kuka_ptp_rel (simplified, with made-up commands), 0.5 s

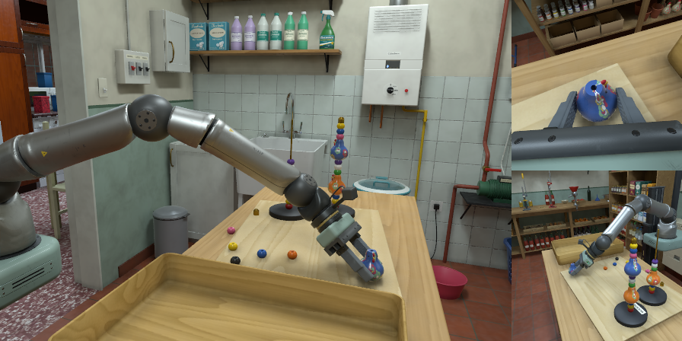R joints 69 63 1 58 -65 30 -95, 245 -803 34, -18 -74 -64, -97 24 -1, 53. Torso joints 508. Camera -515 -803 406, 92 32 -22, 33 -94 2

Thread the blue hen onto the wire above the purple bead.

PTP_REL {A1 0.06, A2 -6.60, A3 4.13, A4 3.41, A5 0.68, A6 3.59, A7 -4.02}
GRIP(43.9)
